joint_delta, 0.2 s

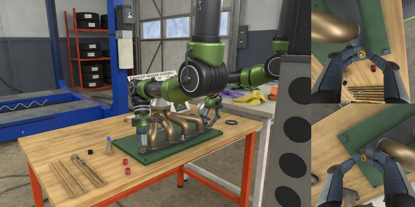R joints -7 -6 88 -28 -96 -63, 402 -214 49, 6 14 -99, 33 93 15, 9, tips 0 -13 144, 12 13 146, -12 13 146. L joints -4 -5 87 -11 -109 -25, 397 207 49, 17 -9 -98, -87 45 -19, 8, tips 0 13 144, 12 -11 146, -12 -15 145. Torso joints 740. Base. Camera -311 693 453, 76 -60 -25, -62 -78 -1

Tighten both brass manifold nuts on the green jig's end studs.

R524523479616375799491t500514494i500490496m500490496 L467490509354603163492t500488495i500510496m500511496 B500500500
